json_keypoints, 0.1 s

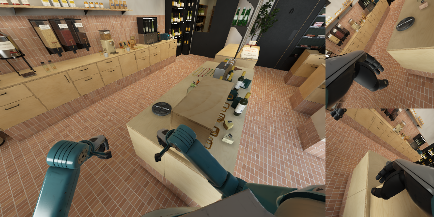R 366 -102 292, 0 0 -100, 99 15 0, 26, tips 15 26 124, 21 68 125, 4 68 125. L 406 167 294, 0 0 -100, -100 0 0, 27, tips 15 -26 124, 21 -68 125, 4 -68 125. Base. Camera 94 -23 778, 73 -21 -65, -27 -96 0
{"right": {"points": [365.9, -102.5, 411.7, 343.0, -106.0, 291.7, 388.9, -99.0, 291.7], "thumb": [15.0, 26.3, 124.0], "index": [21.1, 67.8, 125.2], "middle": [4.2, 67.6, 124.9]}, "left": {"points": [405.8, 167.6, 414.4, 382.4, 167.4, 294.4, 429.2, 167.4, 294.4], "thumb": [15.1, -25.8, 123.9], "index": [21.0, -67.6, 125.5], "middle": [4.3, -67.7, 125.4]}, "base": [0.0, 0.0, 0.000]}

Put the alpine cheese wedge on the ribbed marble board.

{"right": {"points": [365.3, -102.9, 411.9, 342.4, -106.3, 291.8, 388.4, -99.3, 291.9], "thumb": [15.2, 26.1, 124.1], "index": [21.0, 67.8, 125.2], "middle": [4.2, 67.8, 124.9]}, "left": {"points": [405.3, 167.2, 414.7, 381.8, 167.2, 294.7, 428.7, 167.2, 294.7], "thumb": [15.3, -25.5, 123.9], "index": [21.0, -68.0, 125.0], "middle": [4.3, -68.4, 125.0]}, "base": [-40.2, -48.5, 0.040]}
